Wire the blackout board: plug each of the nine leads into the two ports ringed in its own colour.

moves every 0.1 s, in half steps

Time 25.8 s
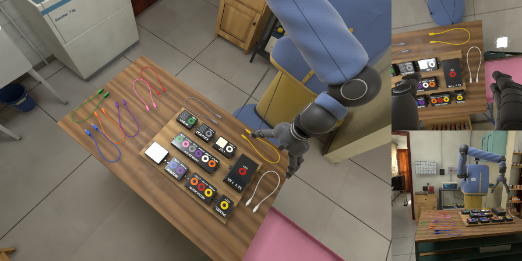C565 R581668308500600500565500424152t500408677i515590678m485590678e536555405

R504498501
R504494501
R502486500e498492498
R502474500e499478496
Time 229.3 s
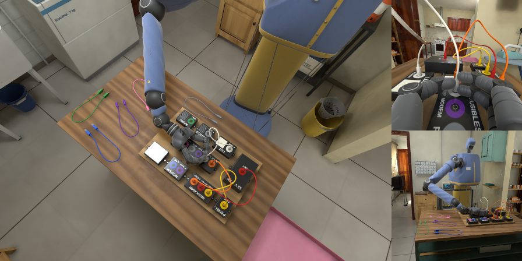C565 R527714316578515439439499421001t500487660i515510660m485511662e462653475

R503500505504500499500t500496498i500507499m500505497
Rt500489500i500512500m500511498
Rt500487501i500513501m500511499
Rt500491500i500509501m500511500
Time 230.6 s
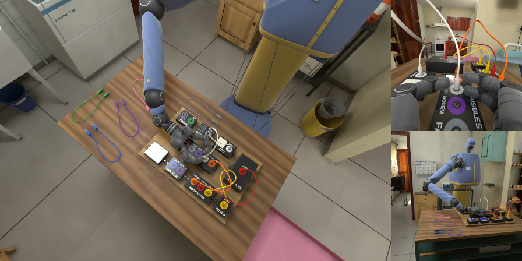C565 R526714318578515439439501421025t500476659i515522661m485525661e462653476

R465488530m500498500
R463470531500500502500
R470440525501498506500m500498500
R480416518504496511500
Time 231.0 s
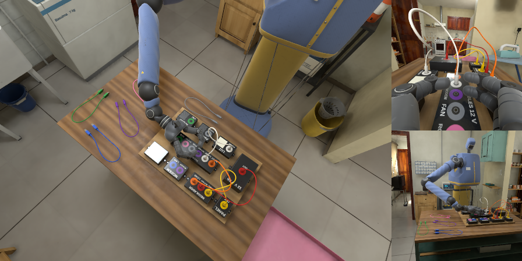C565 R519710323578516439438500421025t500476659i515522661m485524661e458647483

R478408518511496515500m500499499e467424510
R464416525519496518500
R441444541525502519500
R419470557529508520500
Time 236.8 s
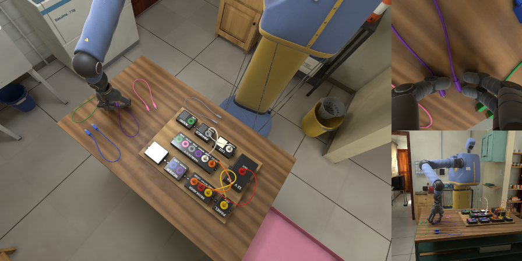C565 R415730388500599514400500497023t500476658i515522659m485522660e448599469

Rt500505500i500496501m500495500
hold
Rt500504500i500496500m500495500
Rt500503500i500496500m500495500
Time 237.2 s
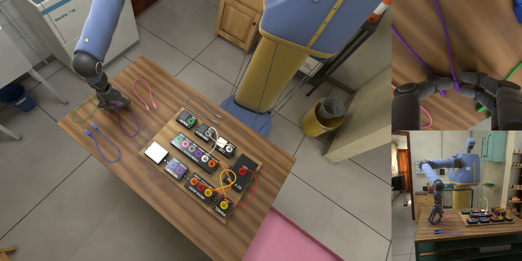C565 R415730388500599514400500497014t500481658i515518659m485518660e447599469

Rt500503500i500496501m500495500
Rt500503500i500496501m500495500
R504500503t500499500i500496501m500495500
Ri500496501m500500501
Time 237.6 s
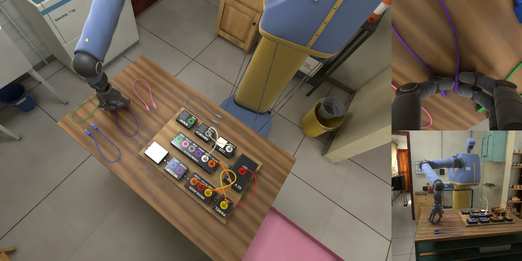C565 R415730388500599514400500497007t500484659i515514659m485513660e448599469

Ri500496501m500501500
Ri500496501
Ri500496501
R504502503t500507497i500497499m500494498
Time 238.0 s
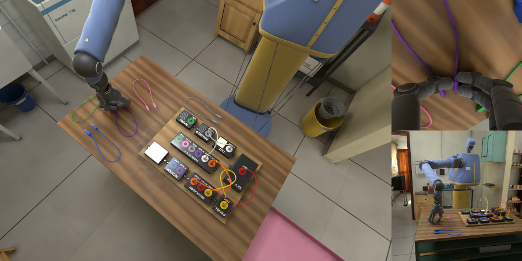C565 R415731388500599514400500497007t500482659i515508659m485513660e448599469

hold
R505500503t500505499i500500499m500496499
hold
Ri500499500m500496498
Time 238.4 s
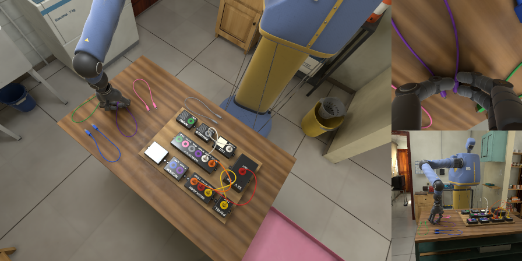C565 R415731388500599514400500497003t500484658i515509659m485512660e448599469

hold
hold
R504482503
R504458503498500500500
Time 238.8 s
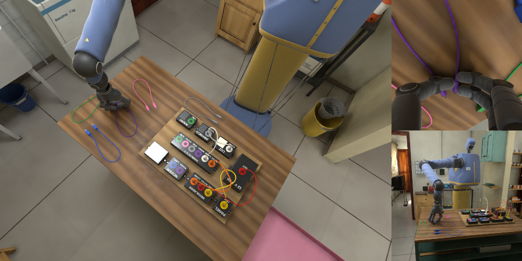C565 R415730388500599515400500497003t500484658i515509659m485511660e447599469

R507416504486498497500
R513384505471494494500t500504498i500497499m500496498
R518374512461486492500e496466640
R520382514457478491500t500505498m500495498e504474642
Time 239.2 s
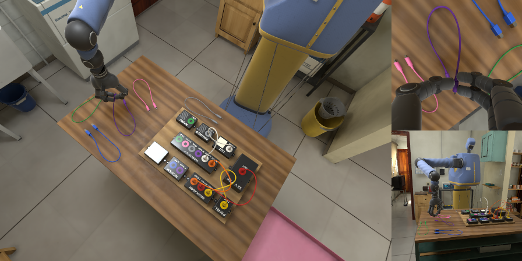C565 R417709389502600497400502492003t500484659i515509660m485511660e446592491

R520390512455474491500t500506497i500496498e513488637
R518388512450468496500m500494498e521494647
R518388514447464499500t500507496i500495498m500493497
R513378517444460505500
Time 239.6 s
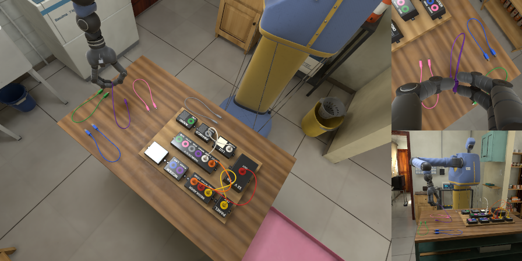C565 R421686390509593465405498469003t500485659i515509660m485511661e451589522

R507360516440454514500
R498346512436450526500t500508495i500494497m500492496e546510624
R487348502436450534500e543518599
R482356490437448540500e532516574
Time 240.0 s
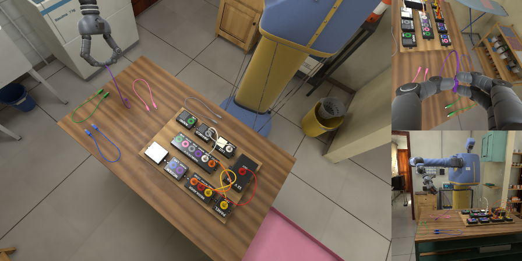C565 R420657391513573433423465447003t500485659i515508660m485511661e460591547

R483382484445450542500t500510494i500493496m500491495
R488410477452454543500
R497424477456456546500
R510430482461462543500t500512493i500492495m500490494
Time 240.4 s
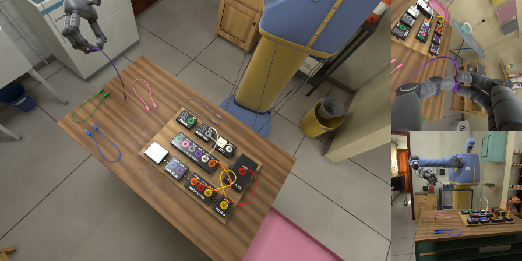C565 R417636387520552417461426445003t500485659i515508660m485511661e463592553

R525430487468472534500
R541422488475480523500
R556408485481484514500t500513492i500490495m500488494
R567410481486486509500
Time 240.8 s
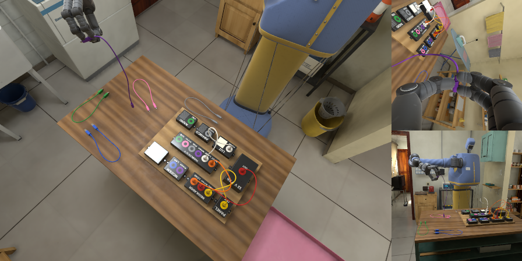C565 R425619384525540412485412456002t500485659i515508660m485511661e464591555

R576436479491486506500e499508496
R589464475493484503500t500515491i500489493m500487493
R602484472496482501500
R616496471500480502500
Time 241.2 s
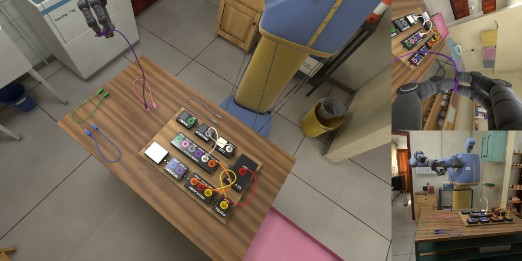C565 R443611378534537413493409459002t500485659i515508660m485511661e464592554

R632496466500476502500t500516490i500488493m500486492
R646496463500472502500t500517489i500487492m500485491
R657496459498470500500
R666498456498466500500t500518489m500484491
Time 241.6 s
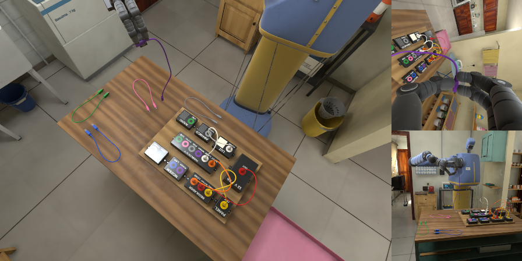C565 R473610370549537421502409459002t500485659i515508660m485511661e460590548

R672498456498464500500t500518488i500486491
R670498455500464500500
R675498454498464500500t500519487i500485491m500483490
R670496455498464500500e468482396
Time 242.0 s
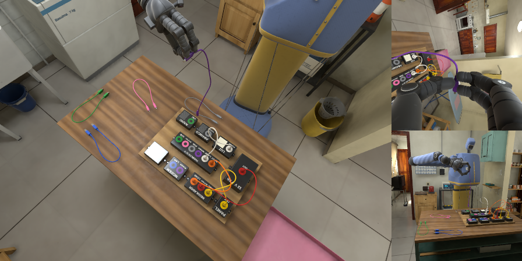C565 R504611362565537434511409460002t500485660i515508661m485511661e453587530

R672496458498464500500
R672494459498462500500t500520486i500484490m500482489
R661500461498466498500t500519487i500485490m500483490
R636502464499472496500t500521486i500484490m500482489e489488382
